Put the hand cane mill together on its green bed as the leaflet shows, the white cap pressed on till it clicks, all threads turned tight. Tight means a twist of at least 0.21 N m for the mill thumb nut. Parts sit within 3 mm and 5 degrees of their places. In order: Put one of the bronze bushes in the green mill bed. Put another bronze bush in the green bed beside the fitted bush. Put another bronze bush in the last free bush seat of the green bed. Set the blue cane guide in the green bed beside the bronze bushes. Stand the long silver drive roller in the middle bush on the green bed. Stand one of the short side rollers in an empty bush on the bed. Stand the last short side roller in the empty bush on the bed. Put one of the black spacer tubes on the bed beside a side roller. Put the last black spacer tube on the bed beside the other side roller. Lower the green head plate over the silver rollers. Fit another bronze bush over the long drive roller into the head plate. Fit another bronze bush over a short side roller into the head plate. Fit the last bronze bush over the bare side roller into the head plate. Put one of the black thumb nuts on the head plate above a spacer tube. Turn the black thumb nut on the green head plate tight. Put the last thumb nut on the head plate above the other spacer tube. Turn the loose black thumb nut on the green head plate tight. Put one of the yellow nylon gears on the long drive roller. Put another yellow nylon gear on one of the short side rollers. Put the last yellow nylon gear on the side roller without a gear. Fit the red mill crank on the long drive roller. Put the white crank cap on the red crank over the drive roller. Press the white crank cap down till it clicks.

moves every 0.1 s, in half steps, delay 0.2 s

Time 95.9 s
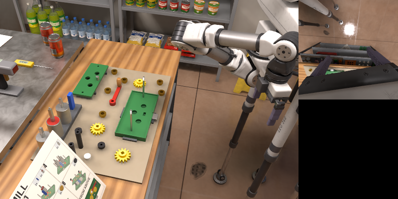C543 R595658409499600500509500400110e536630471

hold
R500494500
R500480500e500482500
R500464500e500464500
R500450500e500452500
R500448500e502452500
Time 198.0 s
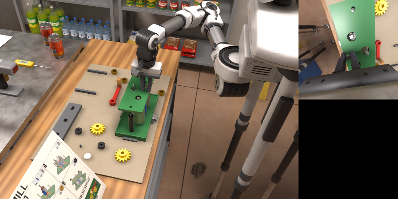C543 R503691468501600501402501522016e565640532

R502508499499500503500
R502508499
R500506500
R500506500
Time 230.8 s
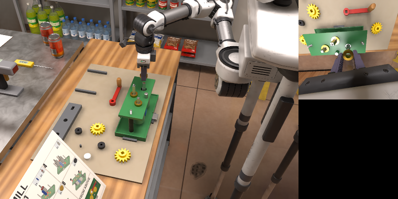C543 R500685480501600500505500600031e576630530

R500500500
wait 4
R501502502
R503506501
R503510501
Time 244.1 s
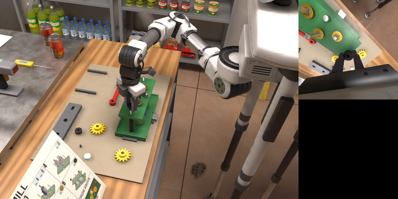C543 R489693444500600501567501425027e533647522

R500510500
R500500500
hold
hold
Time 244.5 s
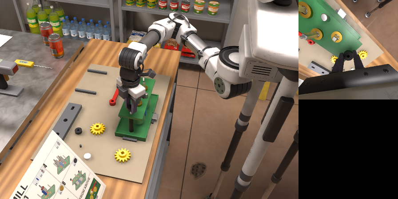C543 R489695444500600501567501425027e533649522

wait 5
R497500499
R497502499
R499502498
R501500497
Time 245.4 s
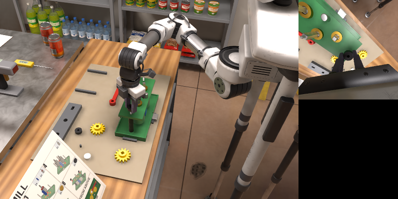C543 R489695444500600501567501425027e533648522

R504500498
hold
R503500501
R503500501
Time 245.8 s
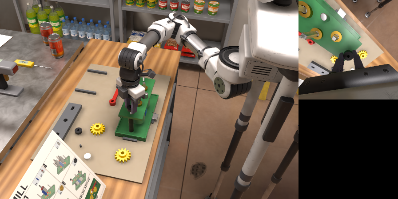C543 R489695444500600501567501425027e532648522

R502500504
hold
R499502503
hold
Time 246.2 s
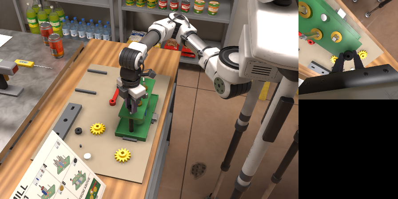C543 R489695444499600500567501426027e533648522

hold
R498500501
R497500499
R499502498
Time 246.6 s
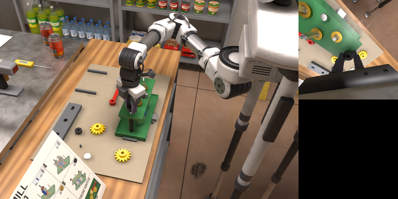C543 R489695444500600500567500426027e533649523

R500504500
R503506501
R503506501
R500506500
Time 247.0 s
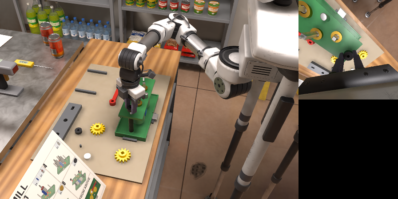C543 R489696444500600501567501425027e532649522

R500506500
R500508500
R500508500
R500506500
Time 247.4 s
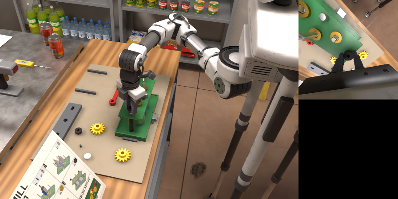C543 R489697444500600501567501425027e533649523

R500506500
hold
hold
R501502502500516500500
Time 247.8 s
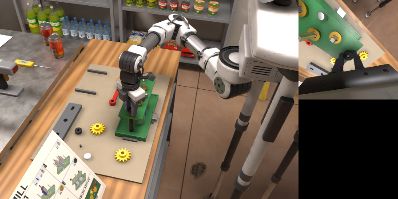C543 R489698444500600501567501425027e533650523

R501502502500538500500
R501502502500572500500
R500502500500600500500
R500504500500616500500
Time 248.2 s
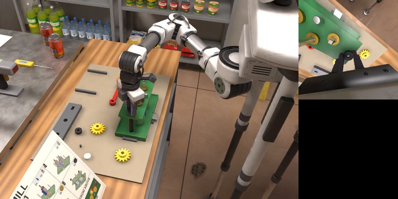C543 R489698444500600501553501415027e533649523

R501504502500620500500
R501504502500620500500
R501504502500622500500
R500504500500622500500
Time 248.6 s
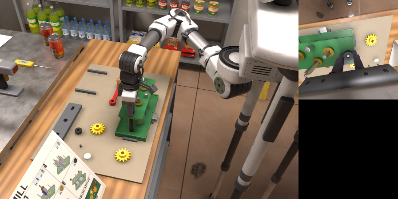C543 R489699444500600501477501403027e534644522

R500504500500620500500
R500504500500620500500
R501504502500620500500
R501504502500620500500
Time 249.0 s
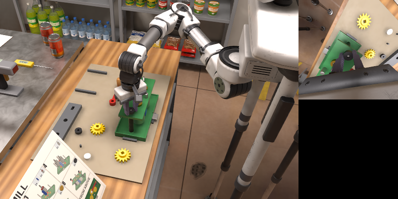C543 R489699444500600501412501452027e535637521

R501504502500620500500e507480496
R500504500500622500500e503496501
R500504500500622500500
R500504500500620500500e499506503
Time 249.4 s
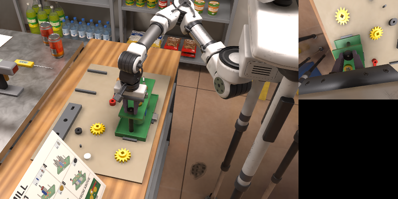C543 R489699444501600501405500533027e536631520

R501504502501620502500e501504502
R501504502500620500500e503498501
R501504502500620500500e501502502
R501504502500620500500
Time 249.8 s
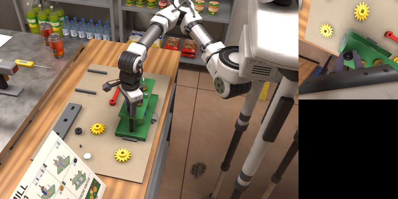C543 R489699444500600501461500592027e536631520

R501504502500620500500e500502500
R503504501500620500500e500506500
R503504501500620500500e501506502
R503504501500622500500e499508503
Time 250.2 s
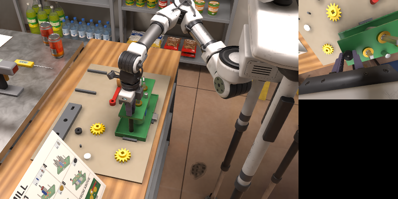C543 R489699444500600500542499591027e537630520

R503504501500622500500
R501504502500620500500e504482495
R501504502500612500500
R501504502500574500500
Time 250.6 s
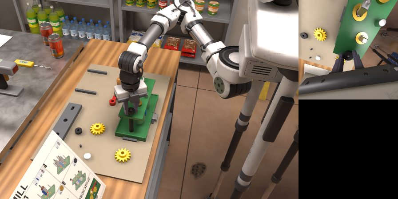C543 R489699444500600500596500529027e537630520

R501504502500532500500
hold
hold
R500500500
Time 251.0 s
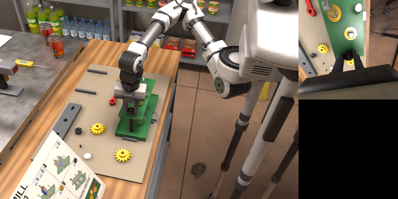C543 R489699444500600500599500486027e538626519

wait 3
R500500500500492500512
R501502502500480500500
R500500500500442500500
R500500500502404499500
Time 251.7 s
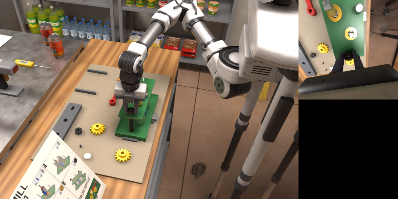C543 R489699444500600500599500490027e538626519

R502500499500380500500
R502498499500376500500e490546512
R500498500500376500500
R500500500500376500500
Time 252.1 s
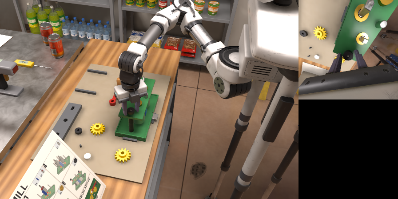C543 R489699444500600500585500553039e536631520

R500502500500376500500
R500500500500376500500
R500500500500376500500
R500500500500376500500e493536504
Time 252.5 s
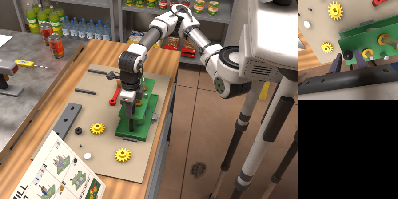C543 R489699444500600500515499599039e535639522

R500502500500376500500
R500500500500376500500
R500500500500376500500
R500500500500376500500
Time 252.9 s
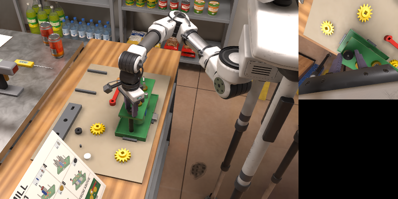C543 R489699444500600501435500576039e533646522

R499500498500376500500e494530501
R500500500500378500500
R500500500500378500500e499496498
R500500500500376500500
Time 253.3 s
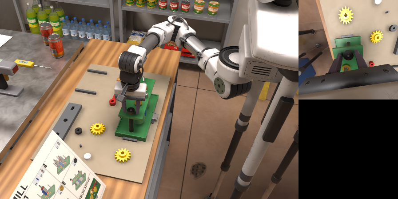C543 R489699444500600501400500499039e532652522

R500500500500376500500
R500502500500376500500
R498500501500376500500e502486499
R500500500500376500500
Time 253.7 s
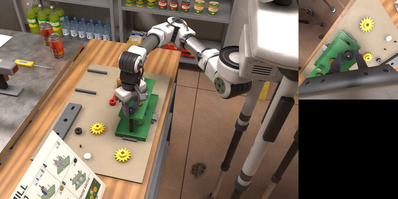C543 R489699444500600501435501424039e532653522

R500500500500376500500
R502500499500376500500
R500500500500376500500
R500500500500384500500
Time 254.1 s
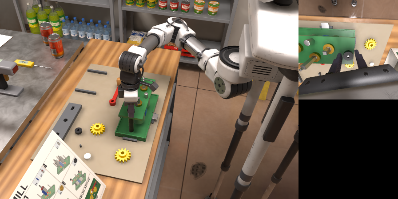C543 R489699444500600501516501401039e532653522

R500500500500424500500
hold
hold
hold
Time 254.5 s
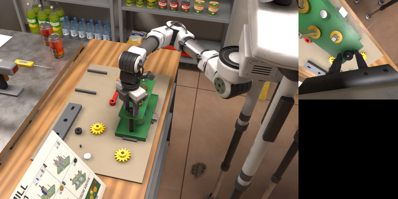C543 R489699444500600500573500431039e531657522

R500500500500516500461
R500500500500538500500
R500500500500572500500
R500500500500602500500
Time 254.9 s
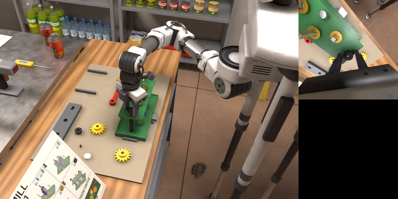C543 R489699444500600500568500427039e531657522

R500500500500618500500
R500500500500622500500
R500500500500622500500
R500500500500622500500
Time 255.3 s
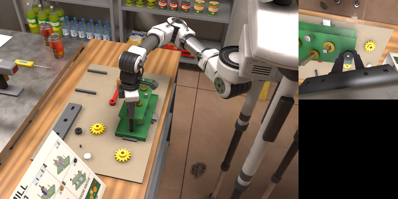C543 R489699444500600501505501400029e532653522

R500500500500622500500
R500500500500622500500
R500500500500620500500
R501500502500620500500
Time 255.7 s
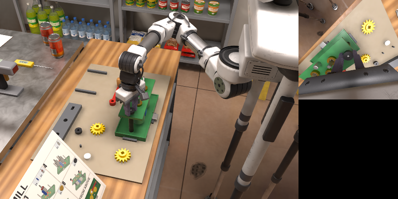C543 R489699444500600501428500430029e533648522

R501500502500622500500
R501500502500622500500
R501500502500622500500
R501500502500622500500
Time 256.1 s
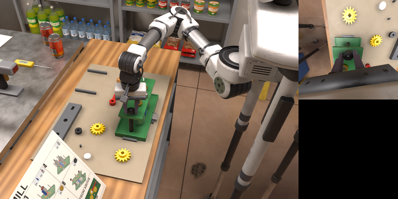C543 R489699444500600501400500507029e534641522

R501500502500622500500
R501500502500622500500
R501500502500622500500e506478495
R501500502500622500500e502498499
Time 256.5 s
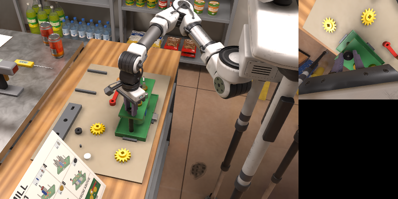C543 R489699444500600501439500580029e536634521

R501500502500622500500
R502500499500620500500e498504501
R502500499500620500500e501502502
R502500499500622500500e500500500
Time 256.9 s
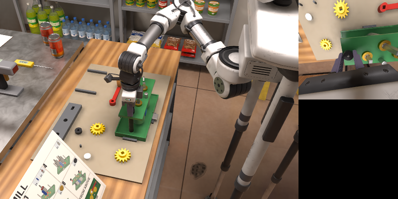C543 R489699444500600501520499598029e537630520

R503500501500622500500e501504502
R500500500500622500500
R500500500500622500500
R500500500500614500500e506468490
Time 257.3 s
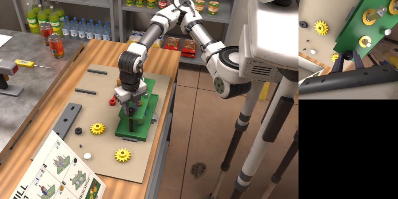C543 R489699444500600501586500550029e537630520

R500500500500574500500
R500500500500530500500
R500500500500506500500
hold
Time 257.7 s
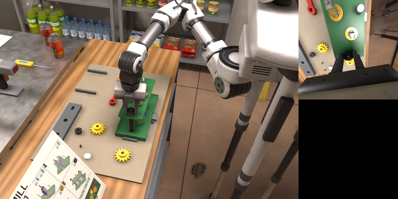C543 R489699444500600501599500489029e538626519

hold
R500500500500492500510
R500500500500480500500
R500500500500442500500
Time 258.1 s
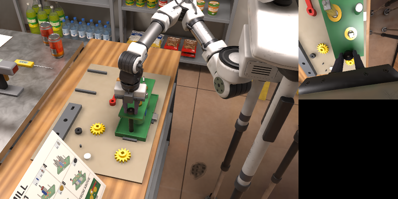C543 R489699444500600501599500488029e538625518

R500500500500404500500
R500500500500382500500
R502500499500378500500
R502500499500376500500
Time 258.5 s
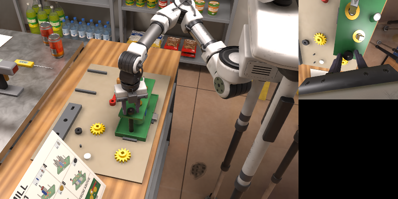C543 R489699444500600501594499534039e537629520

R500500500500376500500e491544509
R500500500500376500500
R500502500500376500500
R500500500500376500500
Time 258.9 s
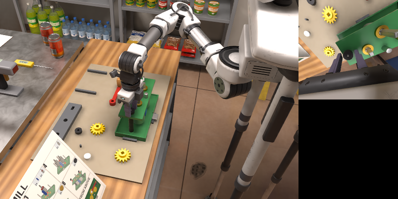C543 R489699444500600501535499594039e535637521

R500500500500376500500
R500500500500378500500
R500500500500378500500e492538502
R500500500500376500500
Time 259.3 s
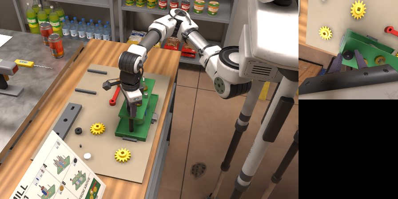C543 R489699444500600501452499587039e534644522

R500500500500376500500
R500500500500376500500
R500500500500376500500
R500500500500376500500e496508497
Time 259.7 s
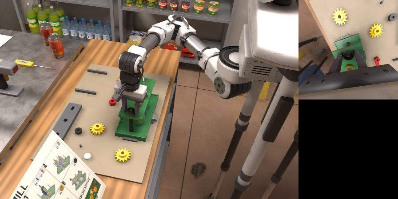C543 R489699444500600501402500521039e532651523

R500500500500378500500e502486499
R500500500500378500500
R500500500500376500500
R500500500500376500500e496510497
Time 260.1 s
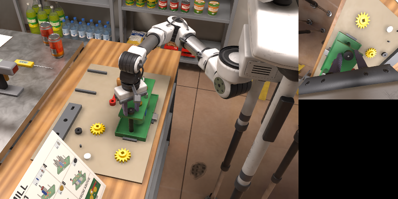C543 R489699444500600501420500440039e532652522

R500502500500376500500e502488499
R500500500500378500500
R500500500500378500500
R500500500500376500500
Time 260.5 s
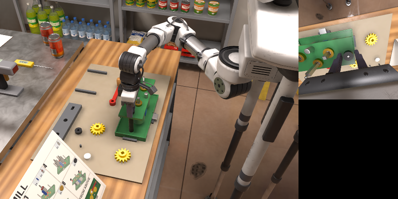C543 R489699444500600501494501400039e532652522

R500500500500384500500
R500500500500424500500
R500500500500468500500
hold
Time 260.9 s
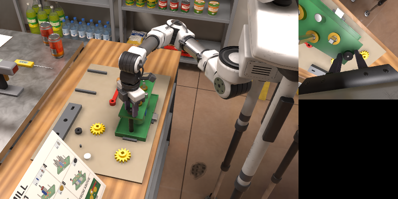C543 R489699444500600500569500427039e531656522

hold
R500500500500518500461
R500500500500540500500
R500500500502574499500
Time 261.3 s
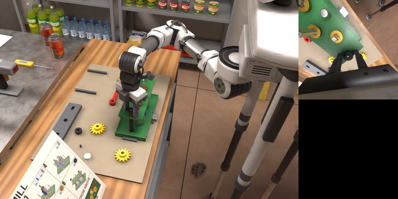C543 R489699444500600500573500431039e531657522

R500500500502600499500
R500500500500616500500
R500500500500622500500
R500500500500622500500
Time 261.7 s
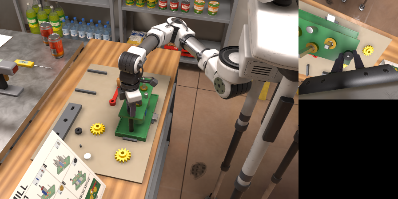C543 R489699444500600501526501403029e531653522

R500500500500622500500
R500500500500622500500
R500500500500622500500
R500500500500622500500
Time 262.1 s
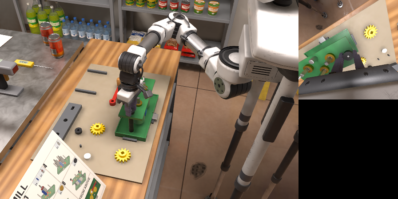C543 R489699444500600501444501417029e533648522

R501500502500622500500
R501500502500622500500
R501500502502622499500
R501500502502622499500e504472495
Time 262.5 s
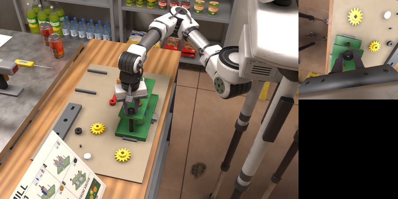C543 R489699444500600500401500487029e534641522

R501500502500620500500
R501500502500620500500
R501500502502622499500
R501500502502622499500e502482495
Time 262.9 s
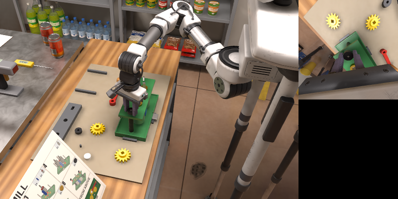C543 R489699444500600500424500565029e536635521

R501500502502622499500e499496498
R501500502500622500500
R503500501500622500500e500502500
R503500501500622500500
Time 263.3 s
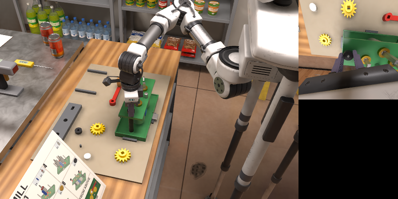C543 R489699444500600500499500600029e536631520

R502500499500622500500e498506501
R502500499500622500500e498504501
R500500500499622498500
R500500500499622498500e504478494
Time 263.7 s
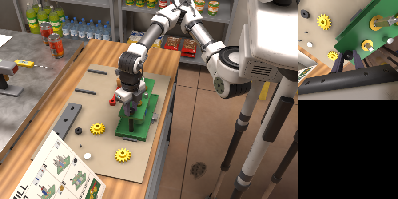C543 R489699444500600501574500567029e537630520

R500500500500614500500e500498500
R500500500500574500500
R500500500500530500500
hold
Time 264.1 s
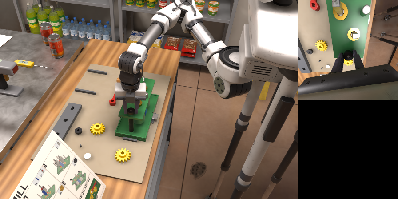C543 R489699444500600501600500493029e537628519

hold
R500500500500494500510
R500500500500480500500
R500500500500442500500e495526507
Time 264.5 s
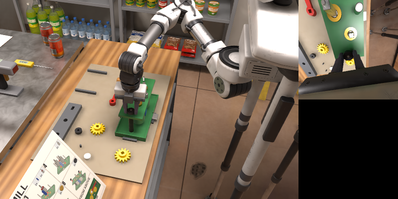C543 R489699444500600501599500487029e537629520

R500500500500402500500
R502500499500380500500
R500500500500376500500
R500500500500376500500e491538505
